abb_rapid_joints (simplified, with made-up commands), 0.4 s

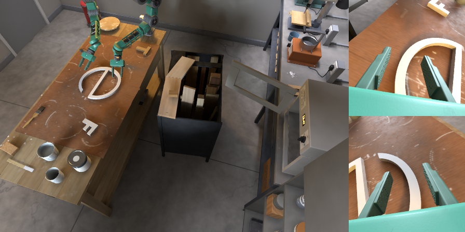R joints -28 -36 18 107 114 60 48, 433 -171 101, 82 -24 -51, -29 -96 0, 60. L joints -30 -56 58 80 110 55 57, 438 154 100, 83 22 -51, 26 -97 0, 60. Torso joints 445. Base. Camera 1482 967 1428, -51 -16 -84, -29 96 0
T_ROB_R: MoveAbsJ [-27.8,-36.4,18.4,106.6,113.7,59.9,47.6], v10, fine, tool0;
T_ROB_R: g_MoveTo 59.9;
T_ROB_L: MoveAbsJ [-29.8,-56.4,57.9,79.9,109.7,55.3,57.0], v10, fine, tool0;
T_ROB_L: g_MoveTo 60.3;
Set_torso [445.5];
Set_base [0.0,0.0,0.0];

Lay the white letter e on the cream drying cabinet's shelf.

T_ROB_R: MoveAbsJ [-27.4,-35.5,17.5,103.9,113.0,57.6,50.6], v40, fine, tool0;
T_ROB_L: MoveAbsJ [-29.6,-54.0,55.2,78.3,109.4,53.8,59.2], v40, fine, tool0;
